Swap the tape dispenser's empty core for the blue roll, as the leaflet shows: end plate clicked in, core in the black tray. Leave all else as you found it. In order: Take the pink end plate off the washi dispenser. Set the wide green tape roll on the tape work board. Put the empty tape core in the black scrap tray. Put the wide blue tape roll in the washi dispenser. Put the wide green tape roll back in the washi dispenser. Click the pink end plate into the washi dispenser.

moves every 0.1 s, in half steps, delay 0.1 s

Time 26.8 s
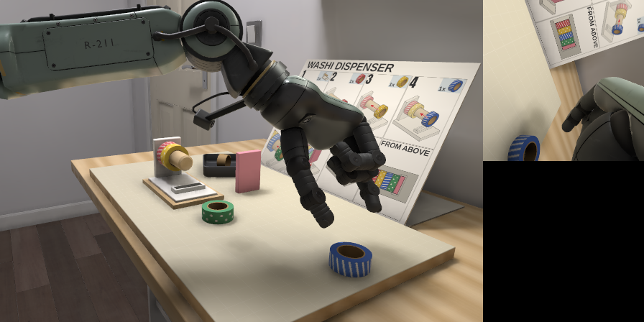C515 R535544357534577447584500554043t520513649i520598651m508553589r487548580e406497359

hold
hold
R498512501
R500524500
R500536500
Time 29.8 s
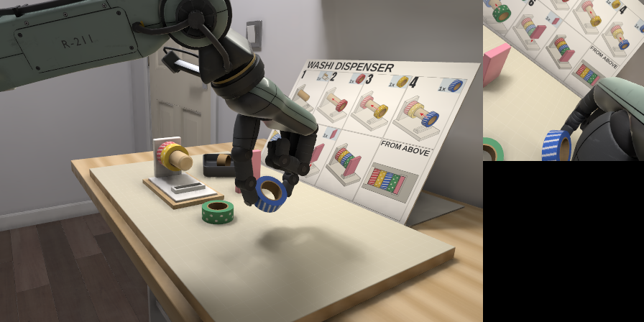C515 R508544382494599510584500554027t519525649i520587650m508554576r487551568e403497357

R449500545549502531500
R447500545547502532500
R442504549547500532500
R440506549547500530500
R440508549541500525500
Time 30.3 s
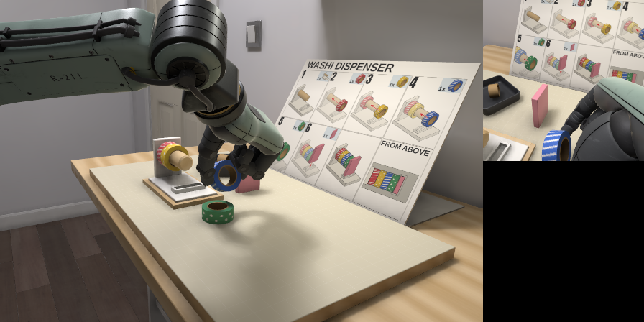C515 R492544397468580551584500553027t519525649i520587650m508554576r487551568e401497357

R445510548534500521500
R458508540524500516500
R471504529514500511500
R486502515
R497502503502500501500
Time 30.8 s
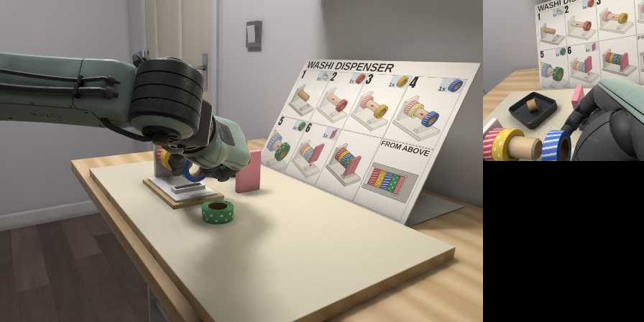C515 R481545406459565564584500554027t519525649i520587650m508554576r487551568e397498357

hold
hold
R493500511
R485502521499502498500
R479502529
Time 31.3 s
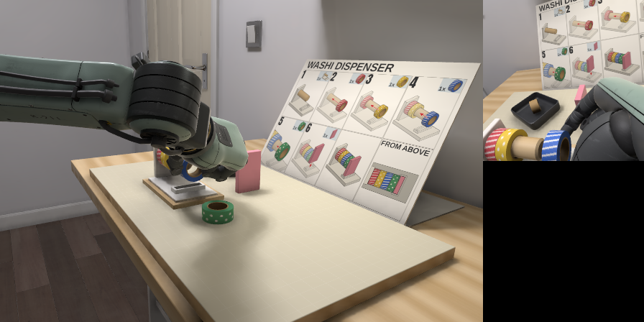C515 R480545409459564565585500553027t519525649i520587650m508554576r487551568e395498357

R478500532
R481500533
R480500531
R483500526
R487500520t501512498i501489498r500501500
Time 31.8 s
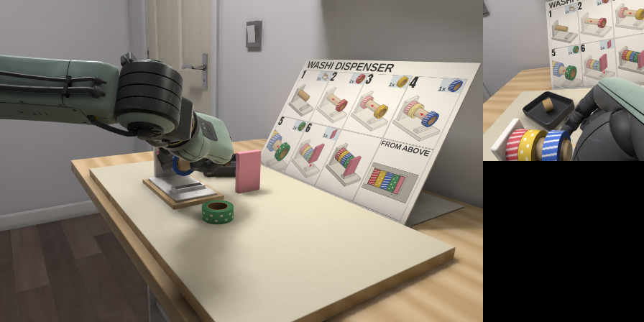C515 R475545417460565565585500553027t519524649i520587650m508554576r487551568e389498357

R493500511t500504500i500496500
R497500505t500499500i500501500r500499500
Rr500499500
hold
Rt500499500i500501500
Rt500497500i500503500
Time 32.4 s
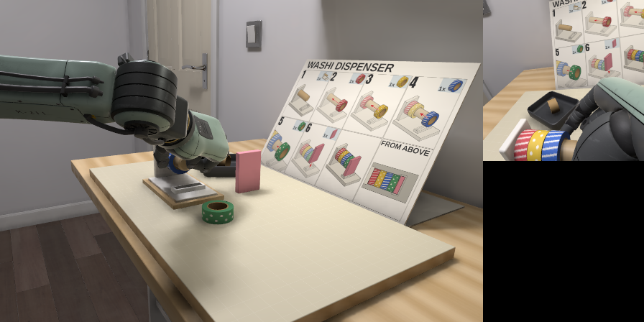C515 R474545419460565565585500553030t519522649i520589650m508554576r487551568e388498357

Rt500494500i500507500m500499504r500499503
Rt501492500i500509500m500499508r500499506
Rm500498509r500499506
Rm500500507r500499507
R501498498498500501500t500499500m500500505r500499506
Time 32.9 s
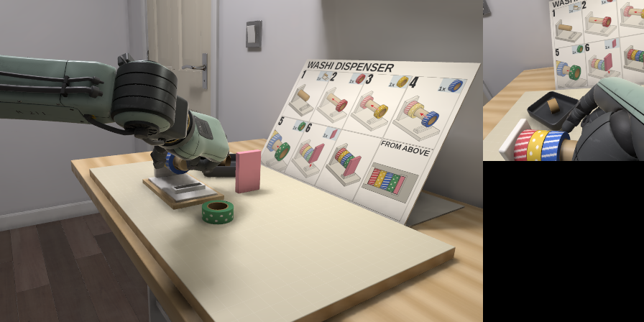C515 R474545419460565565585499553042t519514649i520598650m508552585r487549574e388498357

R505494490491502497500
R509490483481502491500m500500502r500500502
R512486471468502484500
R512484465458502477500
R511486466451504475500
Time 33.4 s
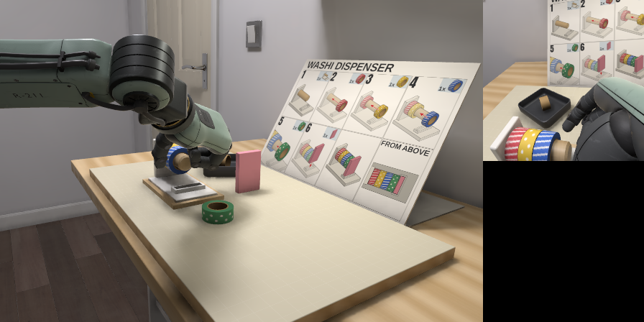C515 R476543413467579552586502551043t519513649i520599650m508552589r487548579e385497357

R509490468448504474500
R510492472448504474500
R514494477448504474500
R517496480450504473500
R518498482453504475500
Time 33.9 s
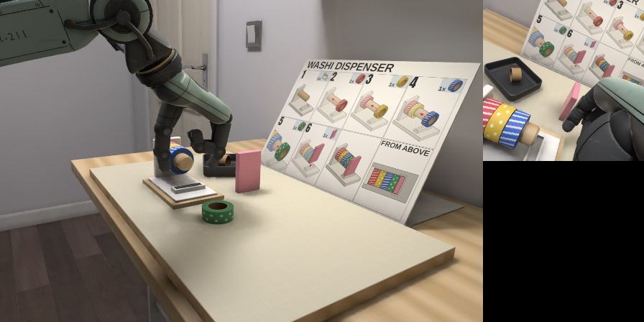C515 R481542403491599509589504546043t519513649i520599650m508552589r487548579e380497353

R518500482453504476500
R520500484453504476500
R521502481451504475500
R522504477451504475500
R525506474451504475500
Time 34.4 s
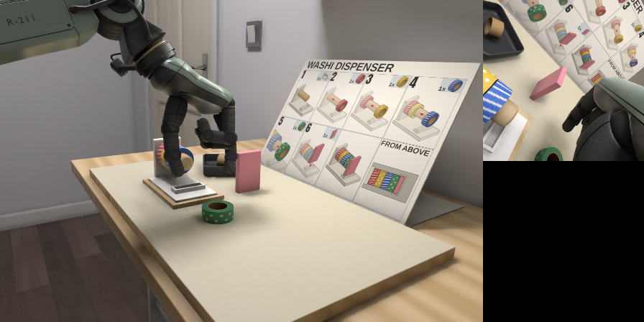C515 R487541396513592464591502540043t519513649i520599650m508552589r487548579e384497351

R523514479460502479500
R513522488473500485500
R505518494483500493500
R502508499
R500502500
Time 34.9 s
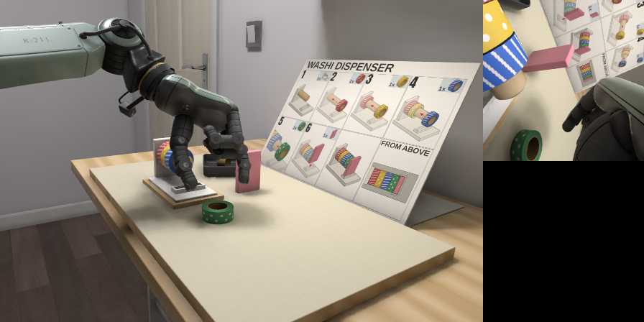C515 R492544391525576440592500538043t519513649i520599650m508552589r487548579e387497352

hold
hold
R500508500
R500518500
R502530499
R502540499
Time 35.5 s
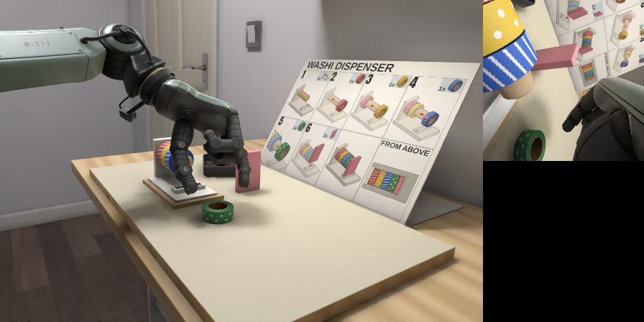C515 R492547391525576440592500539043t519513649i520599650m508552589r487548579e387497352

R499540498
R498530499
R498520501t500504500i500496500
R500514500t500505500i500495500
R500508500t500505500i500495500
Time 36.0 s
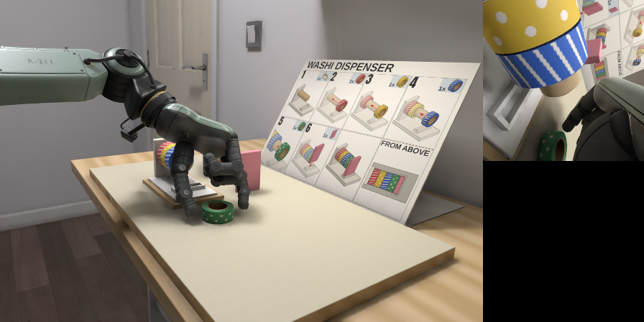C515 R492555390525576440592500538042t519514649i520598650m508552589r487548579e388497353

Rt500504500i500495500
Rt500504500i500495500
R500500500t500504500i500495500
Rt500504500i500495500
Rt500504500i500495500
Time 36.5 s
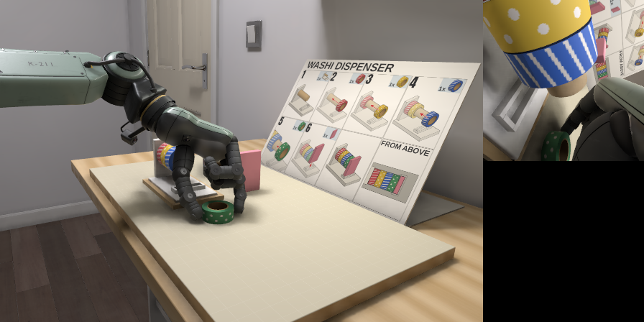C515 R492556390525577441592500539031t519521649i520590650m508552589r487548579e388497353

Rt500501500i500498500
Rt501507499i501493499m500500499r500500499
R500490500502500501500t501513498i501487498m500500496r500500496
R500476500507500504500t501515497i502485497
R499468498517500509500m500500496r500500496
R498466501532498516500t501517497i502483496m500500496r500500497
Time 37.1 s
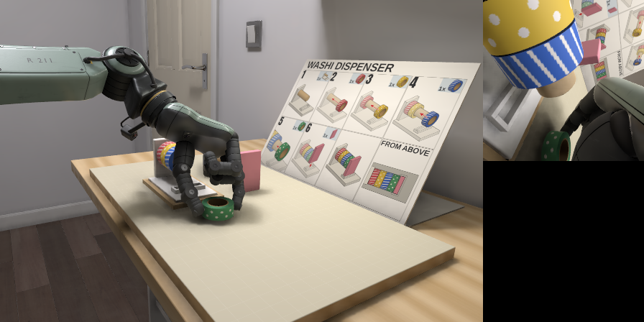C515 R492553391523580444592501539027t519523649i520587650m508552585r487548576e386497352

R495468504540496521500m500500496r500500497
R493478506542496523500i502484497m500500496r500501497
R493486511544496522500
R493492511544496522500m500500496r500501497
R493494511544496522500
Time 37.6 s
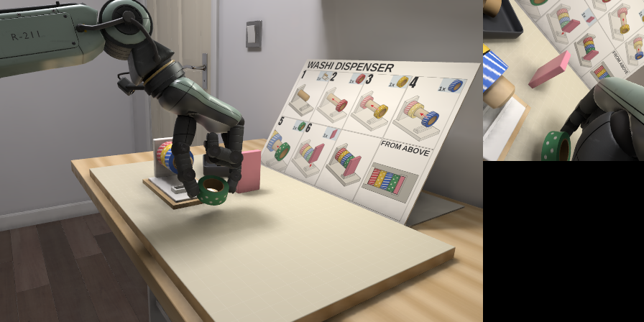C515 R489547394506598479590503543027t519523649i520586650m508552580r487549571e383497353

R493494511545496524500t502517497m500501497r500501497
R493494511545496524500
R493498511547496524500
R493500511550496527500m500501500r499501499
R491498513552496528500
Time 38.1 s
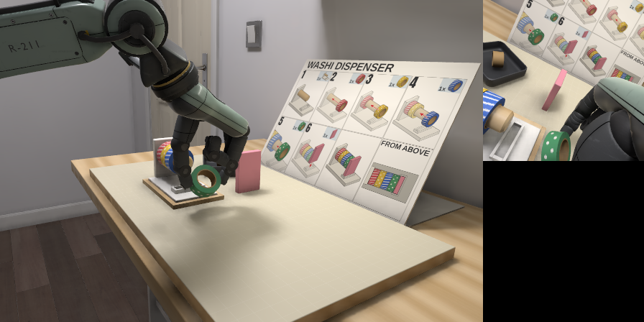C515 R486546399484596522587503548028t519523649i520586650m508553576r487551568e387498357

R490496516555496530500
R489496518552494528500
R489498518545496524500
R491502517532498517500
R491502513520498511500
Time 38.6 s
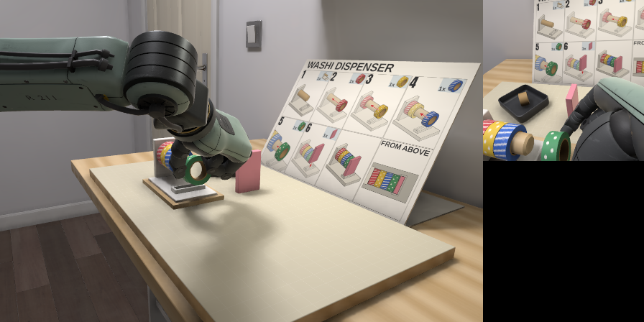C515 R483544404463572558585501553028t519523649i520586650m508554576r486551567e395498357

R494500508510498505500
R499500502
hold
hold
R493500511498502499500
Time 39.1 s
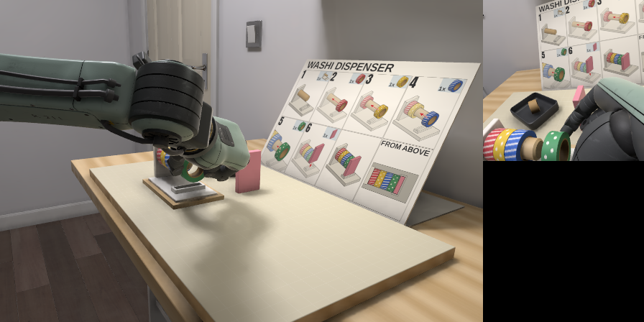C515 R482544406459564565584500554028t519523649i520586650m508554576r486551567e397498357

R485500521496502499500
R481500527498502499500
R483500526
R484500524
R488500516t501513498i501488498
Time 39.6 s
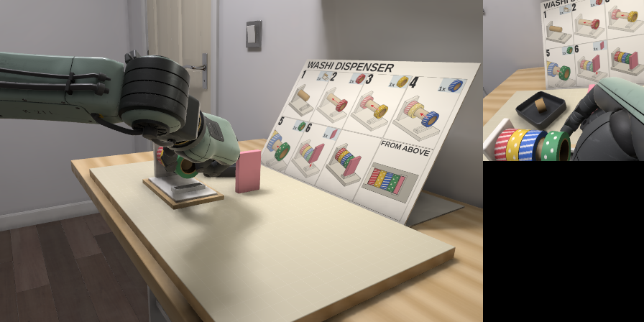C515 R477545413460566564585500553028t519523649i520586650m508554576r486551567e391498357

R495500510t500504499i500496499
Rt500499500i501500500
Ri500501500
R500500500
Rt500499500i500501500
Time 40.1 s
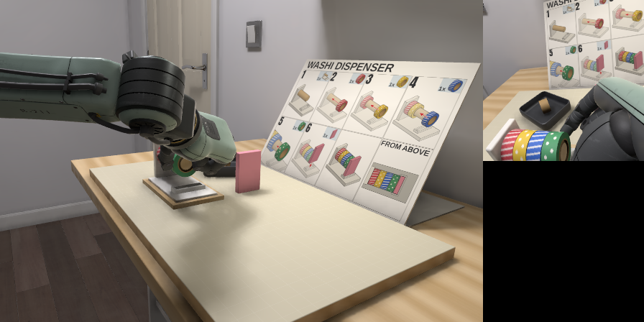C515 R477545414460566564585500553031t519521649i519588650m508554576r486551567e390498357

Rt500497500i500503500
Rt500494500i500508500m500499504r500499504
Rt501492500i500510500m500500507r500499506
Rt501495500i500507500m500500507r501499506
Rm500500507r501499507
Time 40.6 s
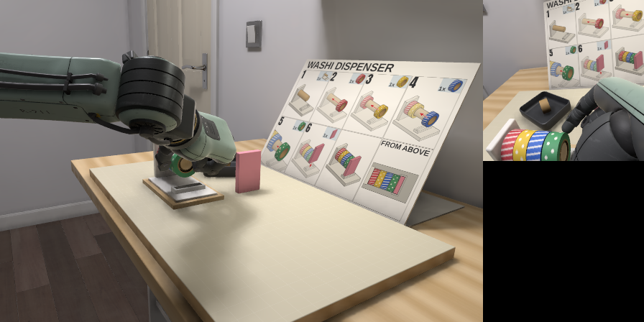C515 R477545414460566564585500553044t519514649i520598650m508554583r486550573e390498357

R501498498m500499506r500499506
R509494487m500499505r500499505
R519492473498500499500
R536492460495498497500
R553496455495498497500
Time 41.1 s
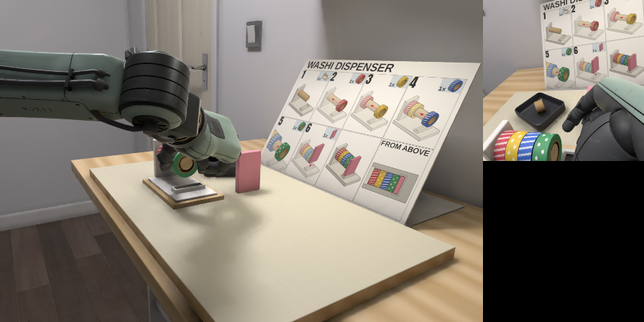C515 R481543409461567563585500553044t520513649i519599650m508552589r487549580e394498357

R579496470493500496500
R600496491490500495500
R601494516488498493500
R589496534490500495500
R565498535494502495500
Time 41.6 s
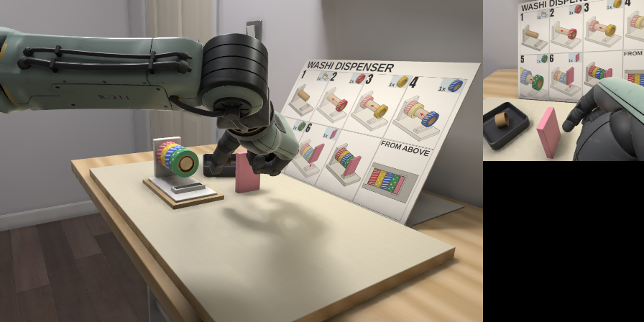C515 R505542408463573557584501554044t520513649i519599650m508552589r487549580e418495357

R540500523
R518500511
hold
hold
R496506507
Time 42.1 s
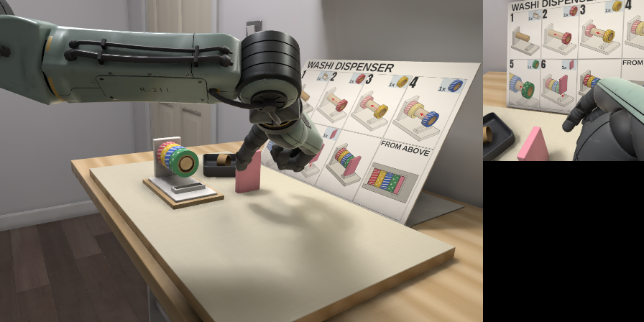C515 R511543411464574557585500553044t520513649i519599650m508552589r487549580e423493358

R493512517500498500500
R485514527500496500500
R481512533
R481508529500498500500
R486502523t500502500i500499500
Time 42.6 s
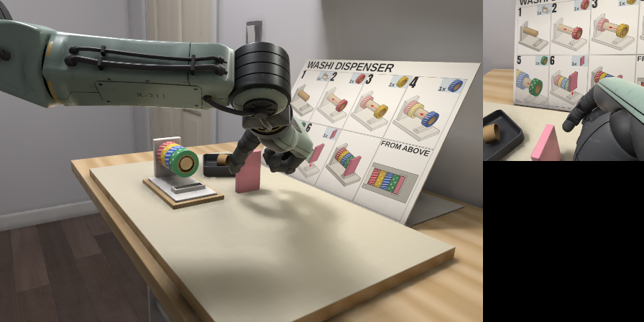C515 R507546418463574556583500555044t520513649i519599650m508552589r487549580e420494360

R490500516t500505500i500495500
R492500509t500505500
R497500505t500505500i500495500
Rt500504500i500495500
R500500500t500504500i500494500
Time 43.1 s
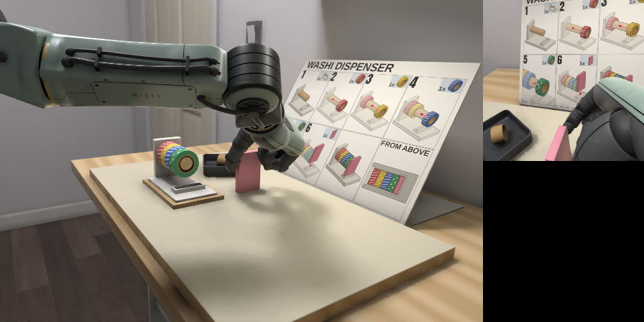C515 R506546420463574556583500555034t520519649i520592650m508552589r487549580e419494360

Rt500504500i500494500
Rt500504500i500494500
Rt500499500i500498500
Rt500507499i501492498m500500499r500500499
R500496500t501516497i502484496m500500496r500500496
